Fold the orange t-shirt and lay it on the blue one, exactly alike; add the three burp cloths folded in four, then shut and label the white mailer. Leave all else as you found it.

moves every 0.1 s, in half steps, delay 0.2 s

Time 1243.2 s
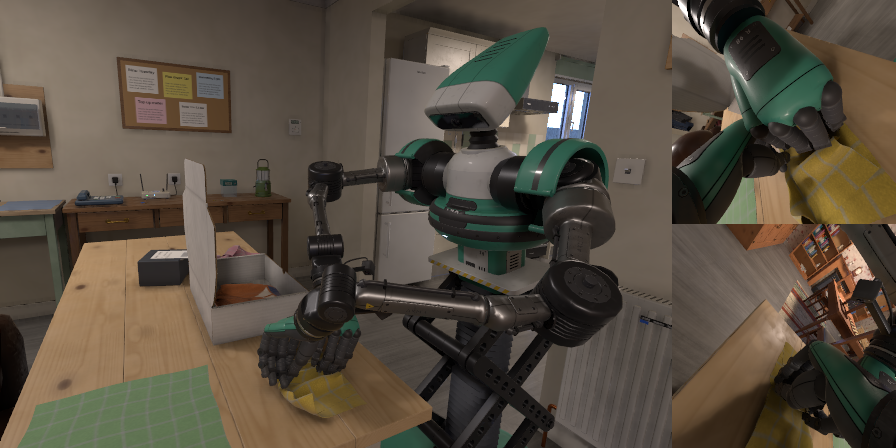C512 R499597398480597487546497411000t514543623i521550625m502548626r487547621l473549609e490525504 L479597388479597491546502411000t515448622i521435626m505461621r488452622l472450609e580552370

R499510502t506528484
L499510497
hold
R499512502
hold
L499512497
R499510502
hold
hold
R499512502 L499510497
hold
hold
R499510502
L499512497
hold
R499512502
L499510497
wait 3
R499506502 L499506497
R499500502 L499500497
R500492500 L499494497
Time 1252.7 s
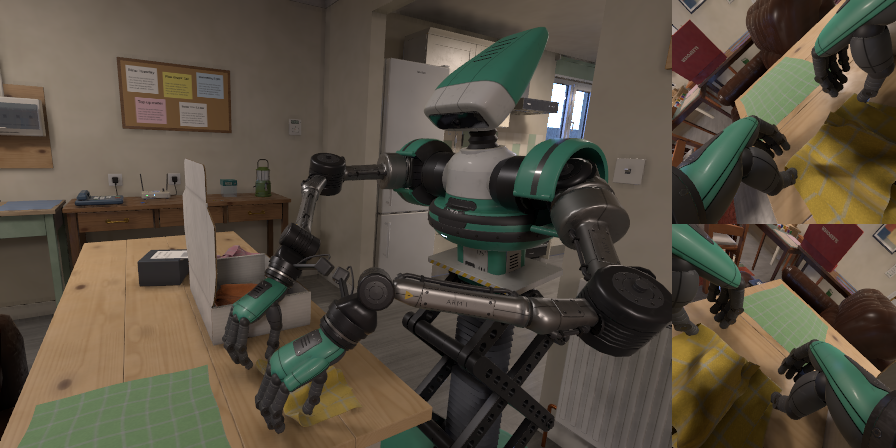C512 R465594398503600493424498435028t515525624i521568625m504569625r488569622l472571609e491519499 L483595367496600506597502526028t515475624i521432625m504432625r488431622l472429609e593552365

R500502500
hold
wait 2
R500502500 L499502502
R500504500 L499504502
R502506501 L500506500
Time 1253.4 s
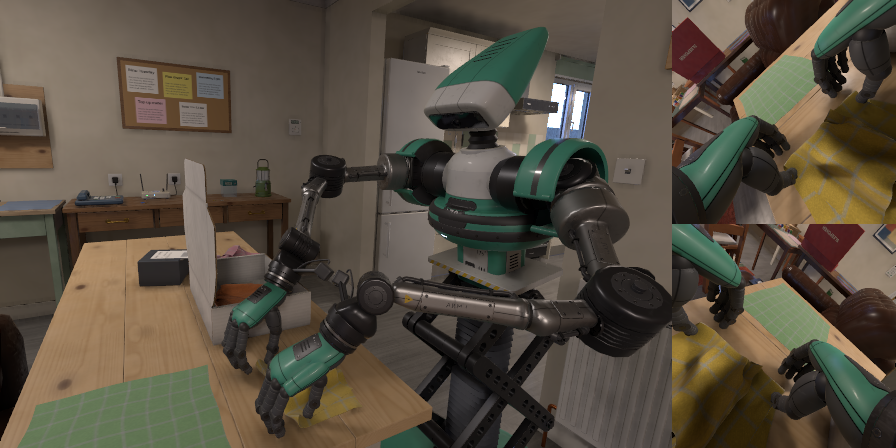C512 R465596398503600493424498435028t515525624i521568625m504569625r488569622l472571609e491521498 L483596367497600507597501526028t515475624i521432625m504432625r488431622l472429609e593552365

R502506501 L502506501
R500506500 L502506501
R500506500 L502506501
R500508500 L500508500
Lt500501501
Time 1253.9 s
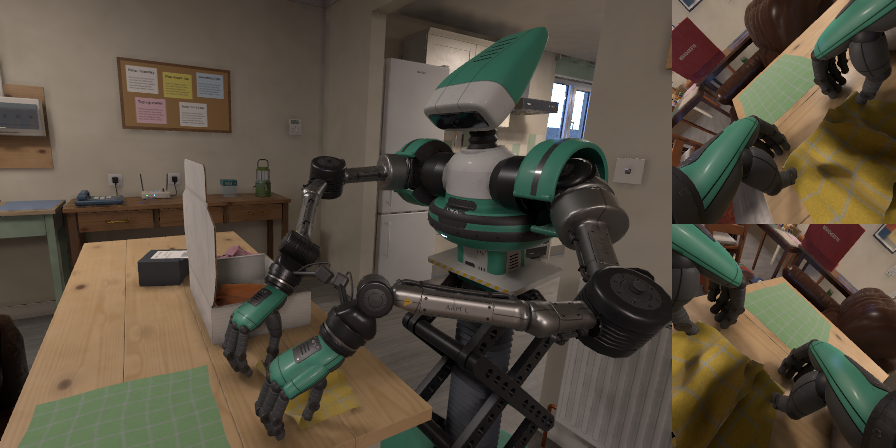C512 R465597398503600493424498435028t515525624i521568625m504569625r488569622l472571609e491521498 L483597367497600507597501526027t515474624i521432625m504432625r488431622l472429609e593552365

hold
Rt501500501
hold
Rt501499501
R500510500 Lt500502500
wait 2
Rt500505500i500497500m500496500r500495500l500495500 Lt500496500i500504500m500505500r500506500l500505500
R500508500
Rm500496501r500495500l500495500 Li500504500m500505500r500506500l500505500
